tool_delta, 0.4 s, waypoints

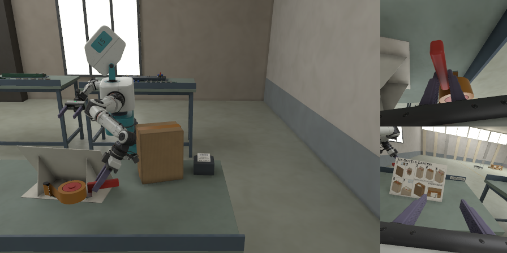R -783 594 1813, -8 24 -97, -100 0 8, 88. L -400 689 1120, -54 82 -18, 31 0 -95, 22. Base. Camera 1592, 0 34 94, 100 -1 0

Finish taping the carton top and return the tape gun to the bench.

R499500500 L538509560503499504478 B500500500
